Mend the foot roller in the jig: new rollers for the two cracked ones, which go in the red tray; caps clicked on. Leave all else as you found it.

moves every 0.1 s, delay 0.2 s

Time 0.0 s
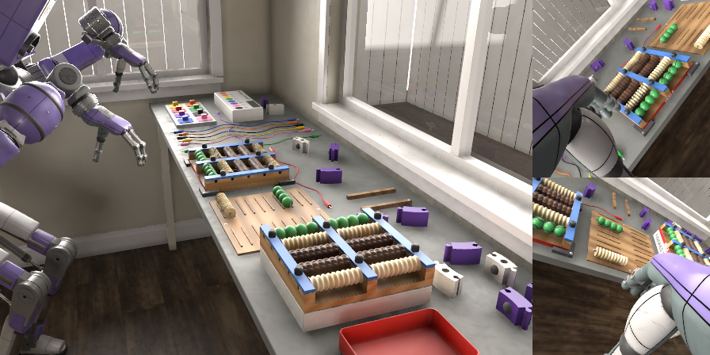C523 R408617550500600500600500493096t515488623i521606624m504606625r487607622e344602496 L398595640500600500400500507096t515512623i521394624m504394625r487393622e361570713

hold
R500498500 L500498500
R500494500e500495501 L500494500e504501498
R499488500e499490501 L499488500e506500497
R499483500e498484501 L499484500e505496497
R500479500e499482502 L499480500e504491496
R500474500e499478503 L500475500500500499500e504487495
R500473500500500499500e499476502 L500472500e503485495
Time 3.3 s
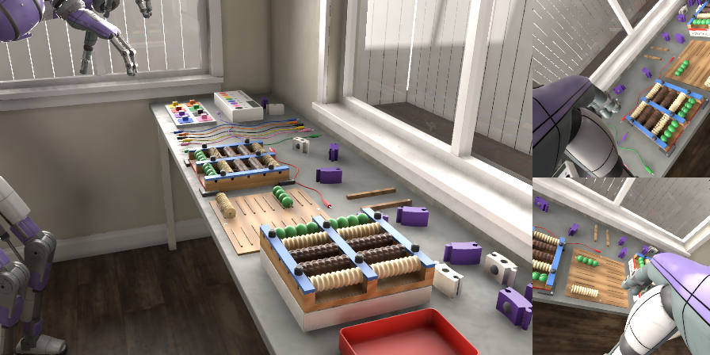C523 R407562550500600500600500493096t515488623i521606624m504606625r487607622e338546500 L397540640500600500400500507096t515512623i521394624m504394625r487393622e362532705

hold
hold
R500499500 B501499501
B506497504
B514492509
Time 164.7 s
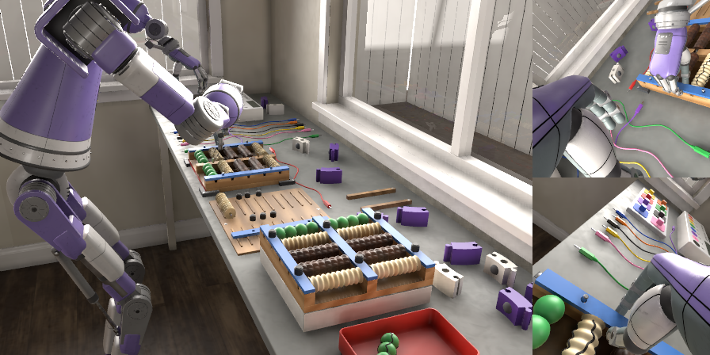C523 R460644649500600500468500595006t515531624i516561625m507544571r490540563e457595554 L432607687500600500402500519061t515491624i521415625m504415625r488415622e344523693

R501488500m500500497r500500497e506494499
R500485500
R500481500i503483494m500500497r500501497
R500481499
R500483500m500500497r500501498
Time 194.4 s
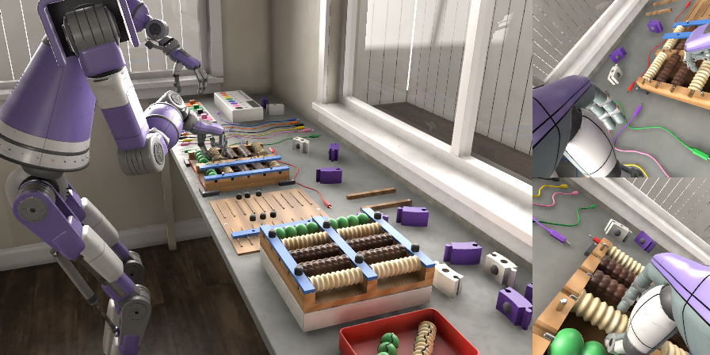C523 R459645631517598506594482531018t514523624i515569625m507545563r489543556e423614546 L432607685500600500402500520061t515491624i521415625m504415625r488415622e344523692

R503483496499494501500m499500506r500499505e520495494
R504489494498488501500m500500506r500500504e518497487
R505493493498483501500e518497481
R505496491498481501500m500500502e520496476
R507497489498480501500m500500501
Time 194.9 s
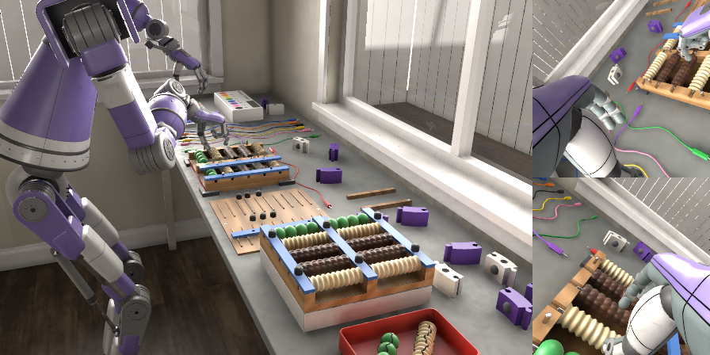C523 R460636630515599507589483541026t515519624i515575625m506544573r490540565e432612541 L433607685500600500402500520061t515491624i521415625m504415625r488415622e344523692

R507499487498480501500
R508499486498480501500e515494473
R508499487498480501500
R507500488497480501500
R508500489497480501500
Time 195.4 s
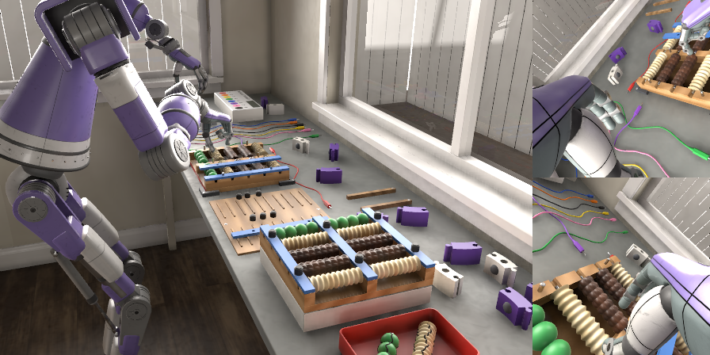C523 R463635624511599508570487571026t515518624i515575625m506544574r490541565e442609528 L433607685500600500402500520061t515491624i521415625m504415625r488415622e344523692

R508500489498480502500
R507500488498480502500
R507500488498480502500
R506500489498480501500
R507500489498480501500
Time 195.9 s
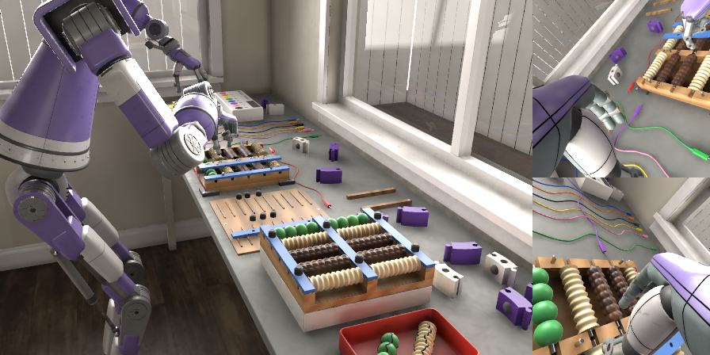C523 R467635618507600506541491591026t515518624i515575625m506544574r490541565e453601517 L433607685500600500402500520061t515491624i521415625m504415625r488415622e344523692

R507501487497481501500
R509500486497480502500
R509500485498480502500
R509500486498480502500
R507501488498480501500
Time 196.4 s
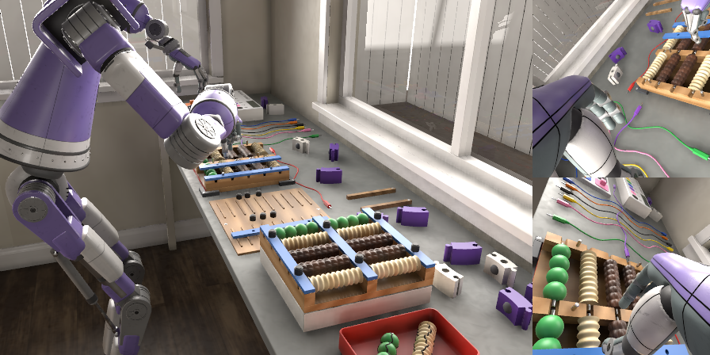C523 R471635611503600504506496600026t515518624i515575625m506544574r490541565e462591511 L432607685500600500402500520061t515491624i521415625m504415625r488415622e344523692

R505502490498481501500
R504502493498482501500
R503502496498484501500
R501501498498490501500
hold
